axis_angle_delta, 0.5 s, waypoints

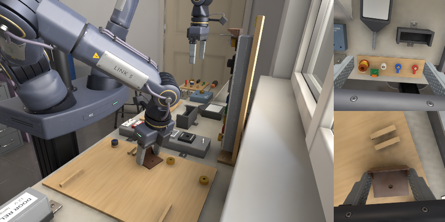R 457 -147 776, -25 7 -97, 28 96 0, 58. L 461 244 1003, 0 0 -100, 0 -100 0, 110. Base. Camera 721 -601 1149, -38 83 -40, 90 43 3

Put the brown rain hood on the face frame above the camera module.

right position: 0.1 0.1 2.7; rotation: 0.02 0.08 -1.00 1.0; gripper: 4.7
left position: 0.0 0.0 0.0; rotation: 0.99 -0.13 -0.10 0.1
